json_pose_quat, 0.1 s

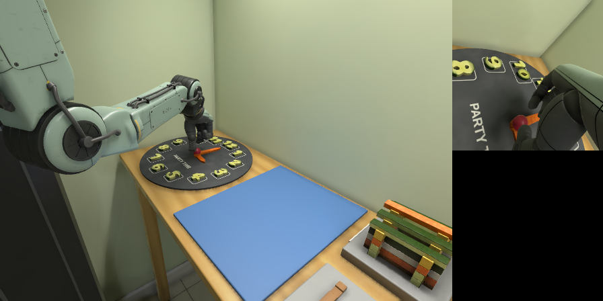R 76 507 908, 0 2 -100, -13 99 2, 18, tips 22 30 129, 23 83 131, 8 52 89, -13 49 79. Base. Camera 415 -185 1270, -28 85 -44, 95 32 0
{"arm": {"position": [0.076, 0.507, 0.908], "rotation": [0.000, 0.065, -0.998, -0.010], "gripper": 0.018, "thumb": [0.022, 0.030, 0.129], "index": [0.023, 0.083, 0.131], "middle": [0.008, 0.052, 0.089], "ring": [-0.013, 0.049, 0.079]}, "base": [0.000, 0.000, 0.000]}

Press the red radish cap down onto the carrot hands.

{"arm": {"position": [0.075, 0.508, 0.908], "gripper": 0.011, "thumb": [0.022, 0.035, 0.129], "index": [0.024, 0.078, 0.131], "ring": [-0.013, 0.048, 0.079]}}
